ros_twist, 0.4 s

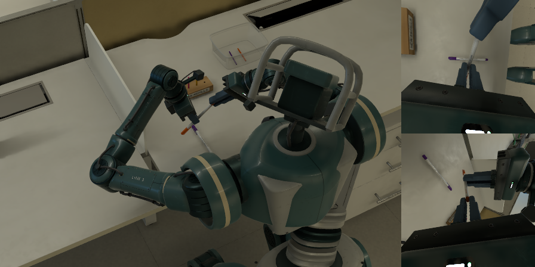R 405 -2 161, 44 62 -65, 13 67 73, 8. L 415 63 110, -9 -40 -91, -98 18 2, 8. Base. Camera -682 635 1466, 58 -31 -76, -47 -88 0

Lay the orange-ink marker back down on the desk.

right_twist: {linear: {x: -0.001, y: 0.005, z: -0.005}, angular: {x: 0.00, y: 0.00, z: 0.00}}
right_gripper: {position: 0.000}
left_twist: {linear: {x: 0.000, y: -0.005, z: 0.004}, angular: {x: -0.02, y: 0.01, z: 0.00}}
left_gripper: {position: 0.000}
cmd_vel: {linear: {x: 0.000, y: 0.000}, angular: {z: 0.000}}
